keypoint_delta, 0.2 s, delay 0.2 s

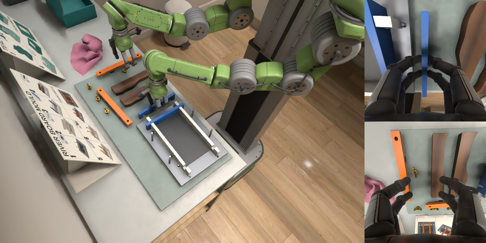R -190 842 816, 0 100 0, 61 0 -79, 58, tips 18 -37 147, 18 37 147, -18 37 146, -18 -37 146. L -43 917 644, 0 100 0, -61 0 80, 5, tips 19 9 146, 18 -12 146, -18 -12 146, -18 10 146. Base. Camera 1789, 6 85 52, 100 -7 0

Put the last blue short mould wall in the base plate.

R499511490498500504503500497t500499500i500500500m500500500r500500500 L503480496504500496497500504t500476486i500534479m500534480r500469481 B500500500
